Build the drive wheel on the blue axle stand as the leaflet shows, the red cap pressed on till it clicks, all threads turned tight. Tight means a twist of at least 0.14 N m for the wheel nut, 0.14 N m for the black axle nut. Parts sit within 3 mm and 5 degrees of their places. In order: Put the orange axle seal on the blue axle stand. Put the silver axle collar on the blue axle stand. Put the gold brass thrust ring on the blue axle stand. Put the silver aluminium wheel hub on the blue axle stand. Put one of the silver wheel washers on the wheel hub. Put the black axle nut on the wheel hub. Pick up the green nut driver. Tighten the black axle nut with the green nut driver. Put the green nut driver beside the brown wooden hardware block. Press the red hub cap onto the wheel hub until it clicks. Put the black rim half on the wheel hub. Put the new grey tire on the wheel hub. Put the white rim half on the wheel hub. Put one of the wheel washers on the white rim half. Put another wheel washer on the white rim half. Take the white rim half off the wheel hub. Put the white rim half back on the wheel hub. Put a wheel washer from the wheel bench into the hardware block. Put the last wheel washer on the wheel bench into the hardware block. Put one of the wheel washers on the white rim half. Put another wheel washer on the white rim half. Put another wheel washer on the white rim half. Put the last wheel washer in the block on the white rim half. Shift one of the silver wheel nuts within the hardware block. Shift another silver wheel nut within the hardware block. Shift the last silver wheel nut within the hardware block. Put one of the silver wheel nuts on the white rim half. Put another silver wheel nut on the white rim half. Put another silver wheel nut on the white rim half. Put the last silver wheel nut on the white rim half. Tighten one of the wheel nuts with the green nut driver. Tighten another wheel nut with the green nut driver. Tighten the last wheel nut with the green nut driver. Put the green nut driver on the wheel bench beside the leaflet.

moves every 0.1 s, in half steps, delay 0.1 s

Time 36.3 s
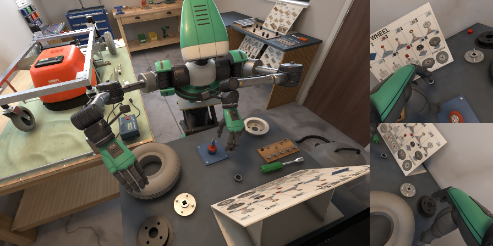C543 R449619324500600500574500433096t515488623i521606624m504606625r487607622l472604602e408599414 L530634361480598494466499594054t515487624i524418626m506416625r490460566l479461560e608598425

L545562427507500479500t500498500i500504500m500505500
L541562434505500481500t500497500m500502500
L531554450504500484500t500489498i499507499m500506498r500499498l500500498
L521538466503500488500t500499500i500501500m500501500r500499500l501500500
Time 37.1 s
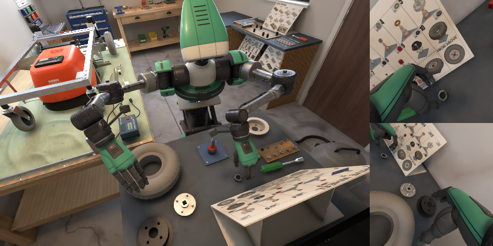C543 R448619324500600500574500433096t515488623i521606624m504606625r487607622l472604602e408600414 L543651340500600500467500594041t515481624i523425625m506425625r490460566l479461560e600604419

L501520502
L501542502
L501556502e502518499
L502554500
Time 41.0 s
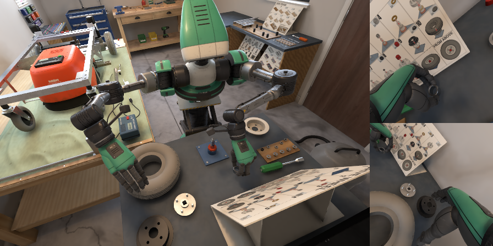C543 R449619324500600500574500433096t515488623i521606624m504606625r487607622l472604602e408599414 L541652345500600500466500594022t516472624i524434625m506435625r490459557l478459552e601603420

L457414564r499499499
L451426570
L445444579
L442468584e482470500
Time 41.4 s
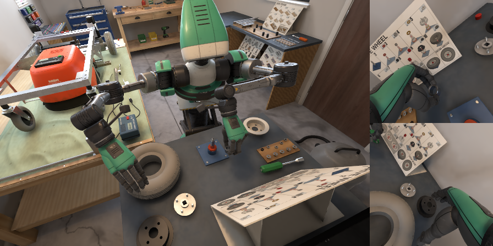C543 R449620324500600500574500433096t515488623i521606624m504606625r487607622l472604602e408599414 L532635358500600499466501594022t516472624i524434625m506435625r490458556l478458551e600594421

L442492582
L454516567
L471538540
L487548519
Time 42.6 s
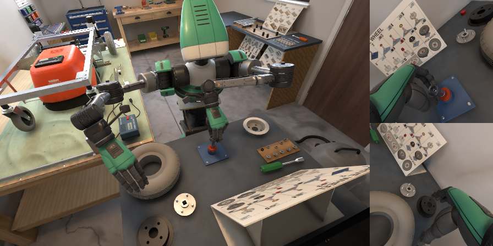C543 R448619324500600500574500433096t515488623i521606624m504606625r487607622l472604602e408599414 L520642377500600500466500594022t516472624i524434625m506435625r490458556l478458551e596595419

L500516500
L500524500
L500532502e497506497
L500538500
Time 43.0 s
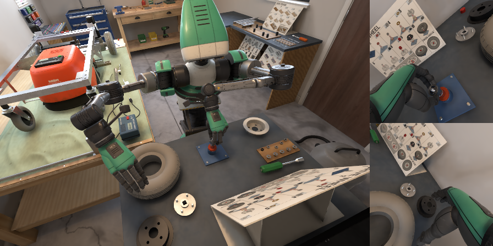C543 R448620324500600500574500433096t515488623i521606624m504606625r487607622l472604602e408599414 L521647377500600500467500594022t516472624i524434625m506435625r490458556l478458551e596597419

L500536500
L500530502
L501522502
hold
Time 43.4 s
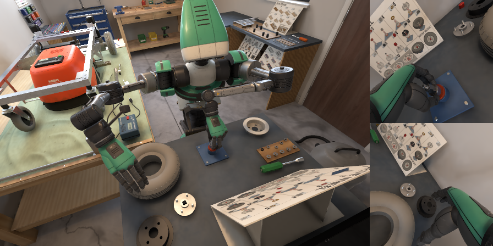C543 R448620324500600500574500433096t515488623i521606624m504606625r487607622l472604602e408600414 L520654377500600500467500594022t516472624i524434625m506435625r490458556l478458551e596599418

L500504500
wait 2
Lt500490498i499505499m500504498
Lt500497499i500502499m500502499
Lt500501500i500499500m500499500
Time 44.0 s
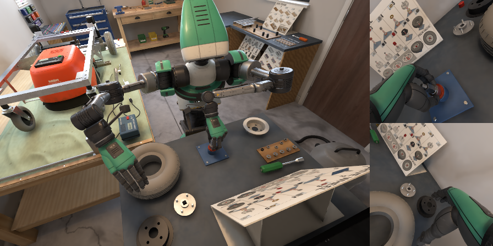C543 R448619324500600500574500433096t515488623i521606624m504606625r487607622l472604602e408600414 L521654377500600500467500594022t516472624i524434625m506435625r490458556l478458551e596600418

Lt500501500i500499500m500499500
Lt500501500i500498500m500498500
Lt500502500i500497500m500497500
Lt500505500i500495500m500494500r500501501l500501501
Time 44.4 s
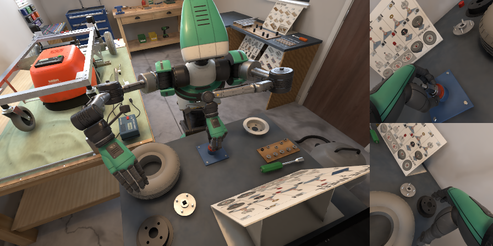C543 R448620324500600500574500433096t515488623i521606624m504606625r487607622l472604602e408600414 L521655377500600500467500594026t516474624i524433625m506433625r490458556l478458551e596600418

Lt500504500r500503503l500502504
Lm500497500r500501506l500501503
Lt499501500r500501504l501502503
Lr500500503l501501504
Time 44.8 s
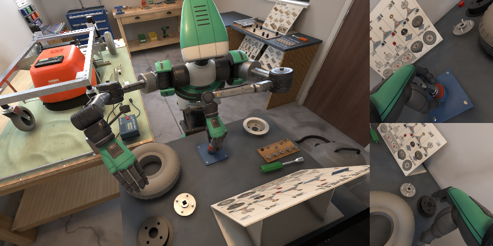C543 R448619324500600500574500433096t515488623i521606624m504606625r487607622l472604602e408600414 L521655377500600500467500594035t516478624i524428625m507428625r490460560l478460554e596600418

Lr500500502l501501504
L502498500r500500502l500499503
L502488500r500500502l501500502
L500478502r500500502
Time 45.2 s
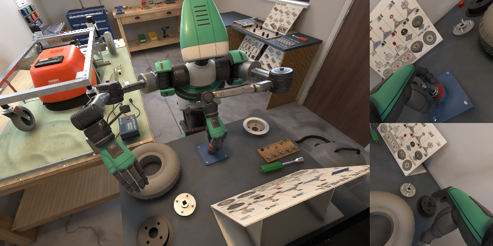C543 R448619324500600500574500433096t515488623i521606624m504606625r487607622l472604602e408600414 L521655377500600500467500594036t515479624i524428625m507428625r490460563l478461559e596600418

L500464502r500500502
L500454500
L500446500
L500446500e500472508
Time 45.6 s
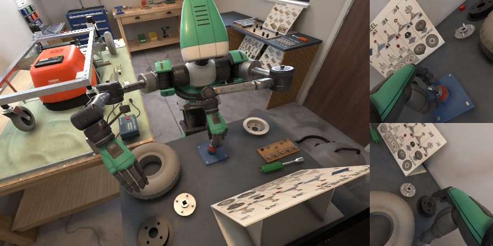C543 R448619324500600500574500433096t515488623i521606624m504606625r487607622l472604602e408600414 L521648377500600500466500594036t515479624i524428625m507428625r490460566l479461560e596597419

L500452502
L500460500
L500478502
hold
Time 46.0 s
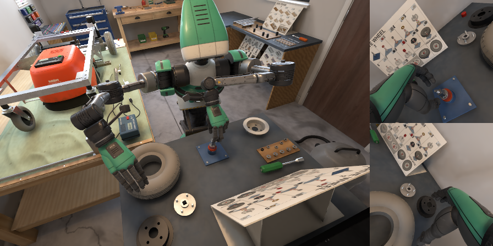C543 R448619324500600500574500433096t515488623i521606624m504606625r487607622l472604602e408599414 L521638377500600500466500594036t515479624i524428625m507428625r490460566l479461560e595593420

hold
hold
Li499500500
Lt500504501i499495502m499504498
Lt500514502i497484502m499517487
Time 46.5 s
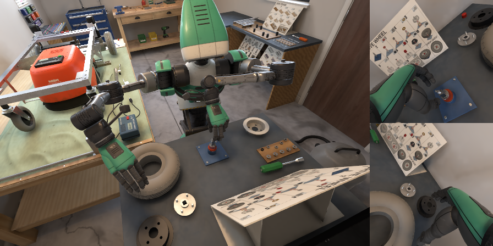C543 R448619324500600500574500433096t515488623i521606624m504606625r487607622l472604602e408599414 L521637377500600500466500594036t515479624i524427625m506428625r490460566l479461560e595592420

Lt500525500i494475500m499524471
Lt500527498i493476497m500522457
Lt500520497i494483496m501512468
Lm501501483
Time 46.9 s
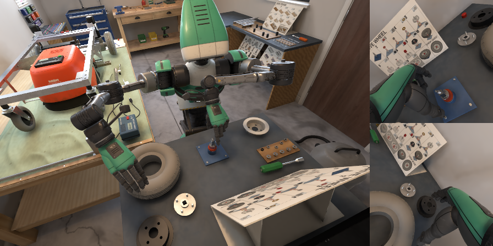C543 R448619324500600500574500433096t515488623i521606624m504606625r487607622l472604602e408599414 L521637377500600500466500594064t515506625i517400625m506455586r490460566l479461560e595592420

Lm500500493
Lm500500496
hold
hold
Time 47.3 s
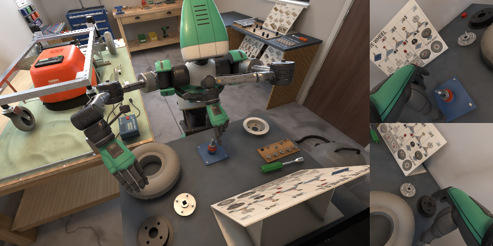C543 R448620324500600500574500433096t515488623i521606624m504606625r487607622l472604602e408599414 L521637377500600500466500594072t515512623i515394624m506456575r490460566l479461560e595592420

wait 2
L502496500i500502501
L507480498t500494502i500512502
L517464496500498500500t500489502i500517499
L542466488t500489501i500514497
L568480482500496500500t500490499i500510489
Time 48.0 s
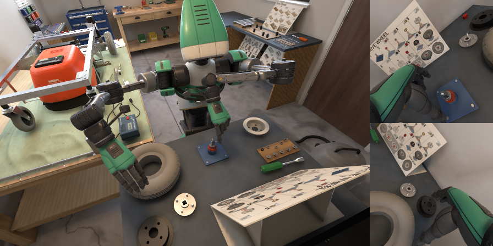C543 R448620324500600500574500433096t515488623i521606624m504606625r487607622l472604602e408599414 L522633376500600500466500594060t515507625i515407625m506456574r490460566l479461560e596591421

L591490475500496500500t500492495i501511484e561508536
L602496472500496500500t500490490i500506491e564510543
L607498469500494500500t501488483i501503493e559512544
L604496470t501492490i500499500
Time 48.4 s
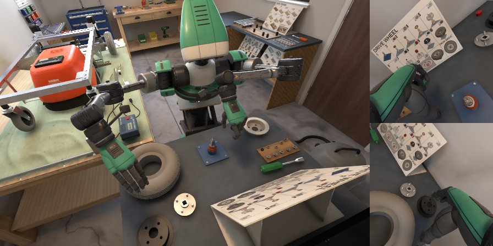C543 R449620324500600500574500433096t515488623i521606624m504606625r487607622l472604602e408600414 L539631371500600500464500593039t515493620i516421610m506456574r490460566l479461560e608593427

L604496470498494500500t500495501i501506496m500500499r500500499l500499499
L606496471t499501501i500501499m501500500r500499500l500499500
L606498471500494498500t499499499i500501500m500500499
L604498470500494498500t500492494i501505499m500500498r500500498l500500498e533510539
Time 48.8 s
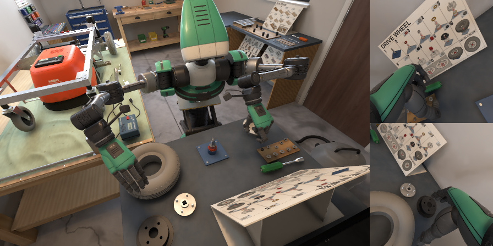C543 R448619324500600500574500433096t515488623i521606624m504606625r487607622l472604602e408600414 L560630364499600500460500592029t516485613i516425607m506456574r490460565l479461559e619597436

L604496470500494500500t501499495i500499500m499500500r500500501l500501500e530508538
L604496472498496500500m500500501e525510533
L604498472498494500500t500503499e520510528
L604498470
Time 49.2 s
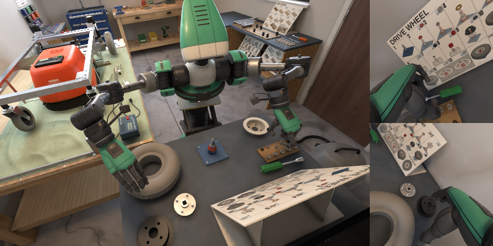C543 R448620324500600500574500433096t515488623i521606624m504606625r487607622l472604602e408600414 L582630357500600500457500590027t516482607i516424608m506456574r490460566l478461559e626599443

L604496470500494500500
L606498471
L604496470500494498500
L600498471499494498500
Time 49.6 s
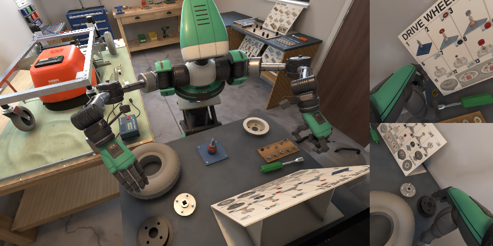C543 R448620324500600500574500433096t515488623i521606624m504606625r487607622l472604602e408599414 L603629350499600501454499589029t516483607i516423608m506456574r490460566l478461560e628601446

L584502478
L564508483498498500500e500498500
L535524490e503504505
L513542497
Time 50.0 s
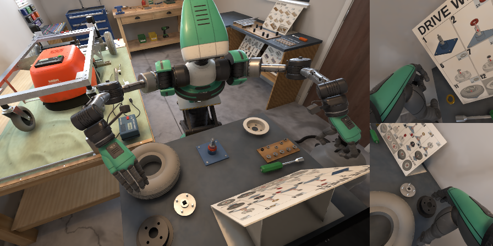C543 R449620324500600500574500433096t515488623i521606624m504606625r487607622l472604602e408599414 L621630344500600501451499587029t516483607i516423608m506456574r490460566l478461560e628602446

L502554500
L500552500
L500554500
L498554500
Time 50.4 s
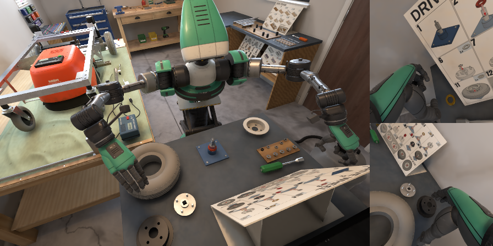C543 R448619324500600500574500433096t515488623i521606624m504606625r487607622l472604602e408600414 L623640343500600500451500587029t516483607i516423608m506456574r490460566l478461560e630605447

L500554500500498500500
L500554502
L500548502
L500540500e501506502
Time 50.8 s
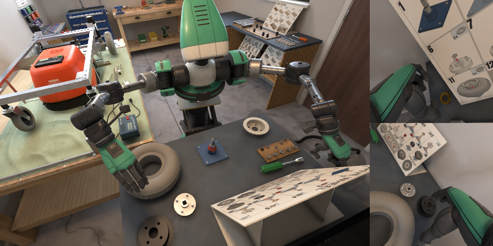C543 R448619324500600500574500433096t515488623i521606624m504606625r487607622l472604602e408600414 L623651343500600500450500587029t516483607i516423608m506456574r490460566l478461560e630610447

L500524500
L500508500
hold
hold
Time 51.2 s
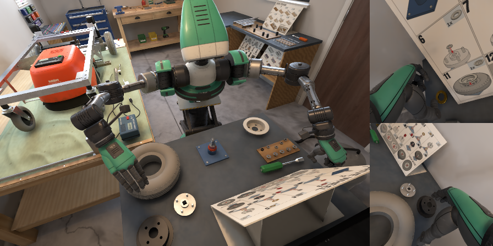C543 R449619324500600500574500433096t515488623i521606624m504606625r487607622l472604602e408599414 L623657343500600500451500587029t516483607i516423608m506456574r490460566l478461560e631610448

L500518508
L500538515
L500550515
L502548509
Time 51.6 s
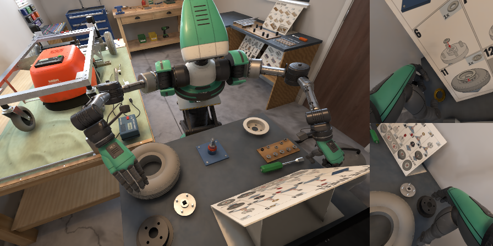C543 R448620324500600500574500433096t515488623i521606624m504606625r487607622l472604602e408599414 L623661345500600500451500587029t516483607i516423608m506456574r490460566l478461560e631612449

L501542504
L500530502
L498514500
L500504500
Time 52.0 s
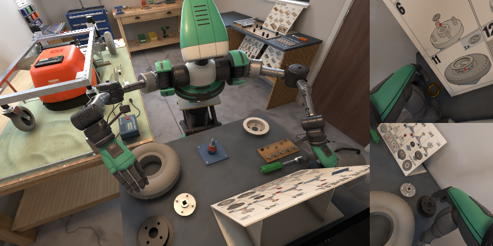C543 R449620324500600500574500433096t515488623i521606624m504606625r487607622l472604602e408599414 L623670346500600500451500587029t516483607i516423608m506456574r490460566l478461560e632615450

hold
hold
Lt501494500i501505500
hold
Li501505500
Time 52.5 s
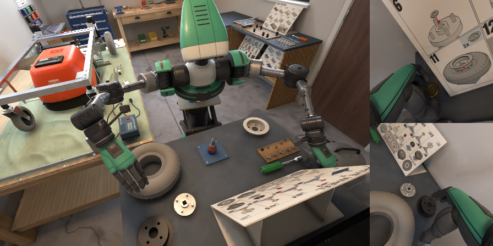C543 R449619324500600500574500433096t515488623i521606624m504606625r487607622l472604602e408599414 L623670346500600500451500587027t516482607i516424608m506456574r490460566l478461560e632615450

Li500505500
Li500505500
Lt500499499i500505500
Lt500497499i500505500
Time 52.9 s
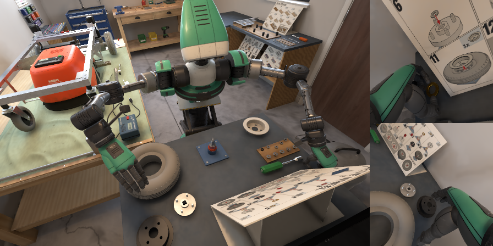C543 R448619324500600500574500433096t515488623i521606624m504606625r487607622l472604602e408599414 L623670346500600500451500587019t517477607i517431608m506456574r490460566l478461560e632615450

Lt500500499i500501499r500500499
Lt500497499i500503498m500500498r500500497l501499498
Li501503498m500500497
Lt500496499i501505499m500500497r500500497l501500497
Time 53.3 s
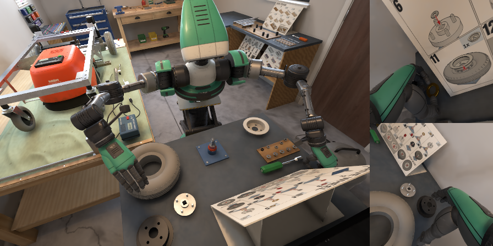C543 R448619324500600500574500433096t515488623i521606624m504606625r487607622l472604602e408599414 L623670346500600500451500587018t517477606i517432608m506456574r490460565l479461559e632615450

Lm500500497r500500497l500500498
Lm500500497r500500497l500500498
Lm500500497r500500497l500499498
hold
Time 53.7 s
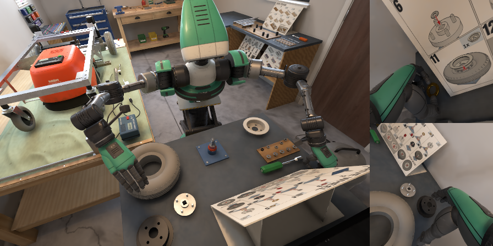C543 R448619324500600500574500433096t515488623i521606624m504606625r487607622l472604602e408599414 L623670346500600500451500587018t517477607i517432608m506456569r490460562l479461556e632615450

Lm500500497r500499497l501499498
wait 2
Lm500499498r500499499l500499499
hold
L500502500
hold
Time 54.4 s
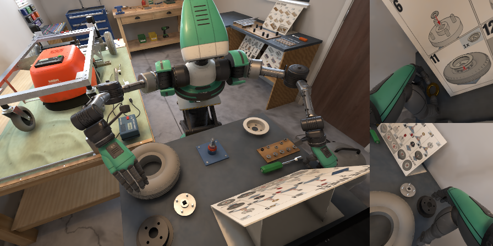C543 R448619324500600500574500433096t515488623i521606624m504606625r487607622l472604602e408599414 L623670346500600500451500587018t517477607i517432608m506455564r490458558l479458552e632615450

hold
L500500500
L500498500
L500496500
L500492500
L500480502
L500468502
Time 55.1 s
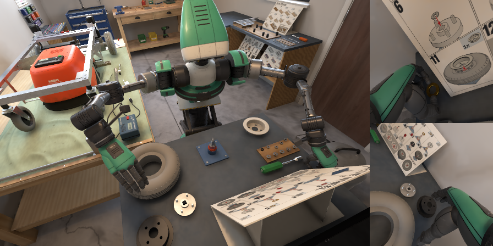C543 R449620324500600500574500433096t515488623i521606624m504606625r487607622l472604602e408599414 L623670346500600500451500587018t517477607i517432608m506455564r490458558l479458552e632615450

L500462500
L500462500
L500462500
L500462500e500482502
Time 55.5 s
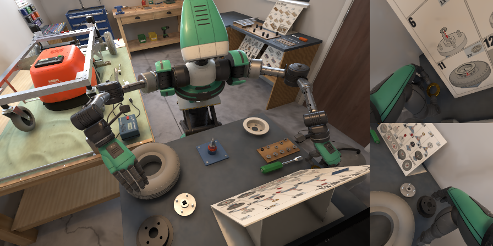C543 R448619324500600500574500433096t515488623i521606624m504606625r487607622l472604602e408599414 L623663346500600500451500587018t517476607i517432608m506455564r490458558l479458552e632613450

L500462502
L500460502
L500462500
L500462500
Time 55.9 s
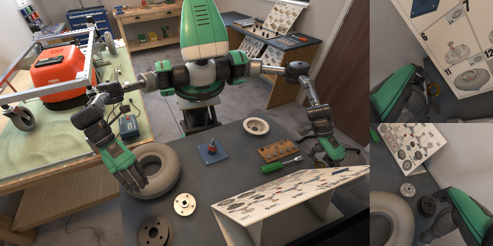C543 R448619324500600500574500433096t515488623i521606624m504606625r487607622l472604602e408599414 L623655346500600500451500587018t517476607i517432608m506455564r490458558l479458552e632610450

L500462500
L500462502
L500462500
L500462500
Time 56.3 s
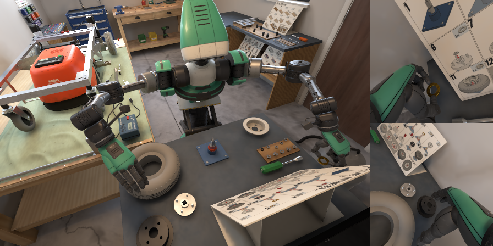C543 R449620324500600500574500433096t515488623i521606624m504606625r487607622l472604602e408599414 L623647346500600500450500587018t517476607i517432608m506455564r490458558l479458552e632608450

L498462500
L500462502
L500462502
L500462502
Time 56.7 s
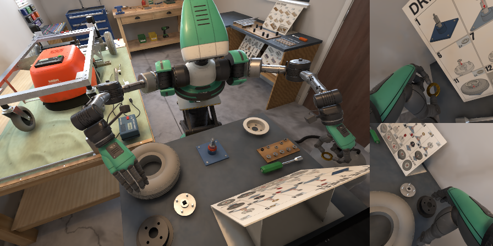C543 R448620324500600500574500433096t515488623i521606624m504606625r487607622l472604602e408599414 L623640346500600500451500587018t517476607i517432608m506455564r490458558l479458552e631606449

L500462500e496484499
L500462500e495480497
L496468501
L487474503
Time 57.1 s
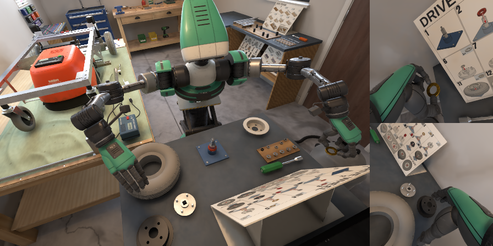C543 R449620324500600500574500433096t515488623i521606624m504606625r487607622l472604602e408600414 L623632346500600500450500587018t517476607i517432608m506455564r490458558l479458552e630603448

L467490510500502500500
L442500516500504500500
L416506522500504500500
L401504527500504500500
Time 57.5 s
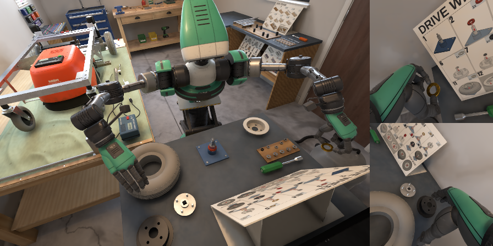C543 R449620324500600500574500433096t515488623i521606624m504606625r487607622l472604602e408599414 L616629348500600500452500588018t517476607i517432608m506455564r490458558l479458552e630602448

L392502529500506500500e495490495
L392502529500506500500
L392502529502506500500
L392504529502506500500
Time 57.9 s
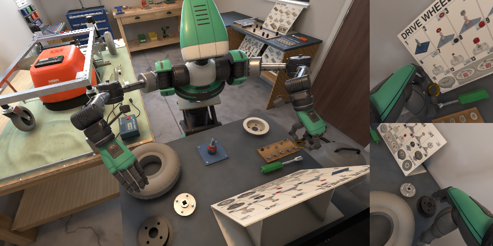C543 R448619324500600500574500433096t515488623i521606624m504606625r487607622l472604602e408599414 L595630354500600499455501589018t517476607i517432608m506455564r490458558l479458552e629601447

L392504529502506500500
L392502529500506500500e475484467
L392502529500506502500e468478463
L392502529501506502500
